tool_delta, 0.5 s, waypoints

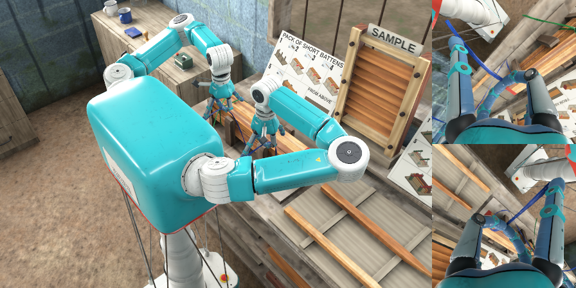R 100 882 858, 0 100 0, -60 0 80, 0, tips 0 -4 111, 87 0 116, 0 7 111, -79 0 120. L -27 880 1036, 1 100 0, -59 1 81, 0, tips 0 6 111, 82 0 119, 0 -5 110, -82 0 119. Base. Camera 2093, -4 71 70, 100 6 0

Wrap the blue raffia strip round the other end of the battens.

R502502499500500500501t500503498i500500500m500495497r500500500 L502501499500500500500t500497498i504500497m500503498r496500497 B500499509
